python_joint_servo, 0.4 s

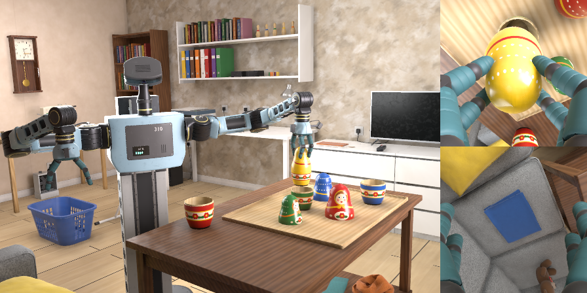R joints 89 78 -66 116 -80 110 130, 392 -337 995, 0 0 -100, 0 100 0, 112, tips 19 -66 131, 19 66 131, -19 66 131, -19 -66 131. L joints 65 92 -45 85 -90 111 -13, 367 571 997, -1 -1 -100, 99 -11 -1, 35, tips 20 25 130, 19 -26 131, -19 -28 131, -19 27 131. Torso joints 609. Base. Camera 1888 -381 1339, -92 36 -17, 37 93 -3
right.servo_j([1.545, 1.359, -1.155, 2.026, -1.397, 1.923, 2.267])
right.gripper.move(0.112)
right.move_thumb(0.019, -0.066, 0.131)
right.move_index(0.019, 0.066, 0.131)
right.move_middle(-0.019, 0.066, 0.131)
right.move_ring(-0.019, -0.066, 0.131)
left.servo_j([1.141, 1.608, -0.778, 1.482, -1.575, 1.941, -0.232])
left.gripper.move(0.035)
left.move_thumb(0.020, 0.025, 0.130)
left.move_index(0.019, -0.026, 0.131)
left.move_middle(-0.019, -0.028, 0.131)
left.move_ring(-0.019, 0.027, 0.131)
torso.move(0.609)
base.move(0.000, 0.000, 0.000)

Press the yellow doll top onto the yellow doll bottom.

left.servo_j([1.136, 1.585, -0.775, 1.470, -1.596, 1.932, -0.229])
left.gripper.move(0.020)
left.move_thumb(0.018, 0.003, 0.122)
left.move_index(0.022, 0.013, 0.112)
left.move_middle(-0.016, 0.012, 0.111)
left.move_ring(-0.016, -0.013, 0.110)
